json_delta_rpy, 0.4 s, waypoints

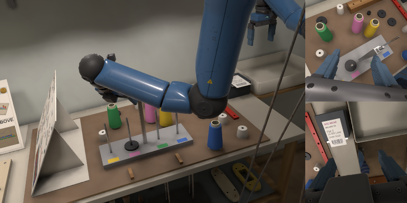R 578 -251 271, 0 0 -100, 0 -100 0, 94. L 404 419 240, 47 -39 -79, -64 -77 0, 68. Base. Camera -410 529 694, 84 -21 -51, -30 -95 -10

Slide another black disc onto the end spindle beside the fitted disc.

{"right": {"position": {"x": -0.1, "y": -0.5, "z": 0.0}}, "left": {"position": {"x": 7.1, "y": -28.4, "z": 60.3}, "rotation": {"roll": -0.1, "pitch": 0.0, "yaw": 0.7}}, "base": {"forward": -0.1, "left": 0.1, "turn_left": 0.0}}
